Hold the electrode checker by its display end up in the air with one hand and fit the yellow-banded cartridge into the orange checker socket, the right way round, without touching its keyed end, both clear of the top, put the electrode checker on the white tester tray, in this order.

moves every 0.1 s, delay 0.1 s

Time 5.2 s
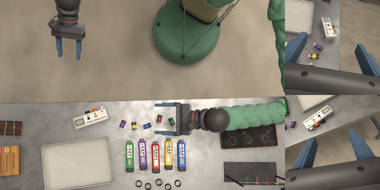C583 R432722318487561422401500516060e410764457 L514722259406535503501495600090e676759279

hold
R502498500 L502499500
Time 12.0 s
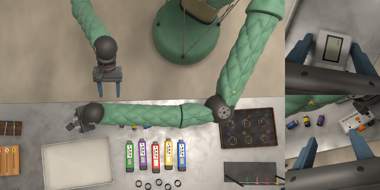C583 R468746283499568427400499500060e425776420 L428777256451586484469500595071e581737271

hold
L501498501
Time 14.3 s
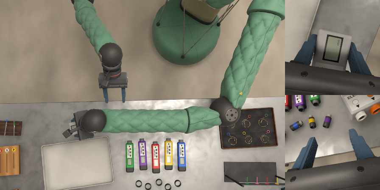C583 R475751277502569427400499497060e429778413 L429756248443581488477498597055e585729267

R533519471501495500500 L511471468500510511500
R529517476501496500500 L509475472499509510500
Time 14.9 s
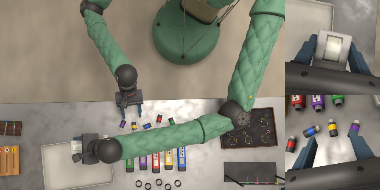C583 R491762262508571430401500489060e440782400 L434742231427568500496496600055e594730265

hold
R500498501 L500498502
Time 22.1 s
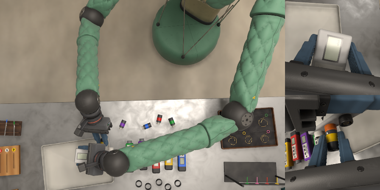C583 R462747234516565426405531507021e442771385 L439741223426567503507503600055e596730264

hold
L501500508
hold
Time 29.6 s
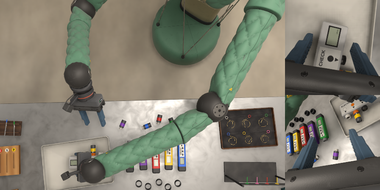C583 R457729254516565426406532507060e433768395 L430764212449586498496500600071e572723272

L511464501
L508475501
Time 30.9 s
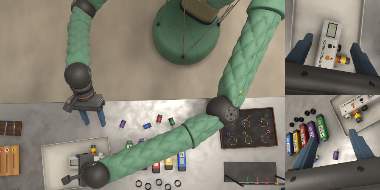C583 R457729254516565426405532507060e433768394 L436749212449586498497500600071e578717268

done
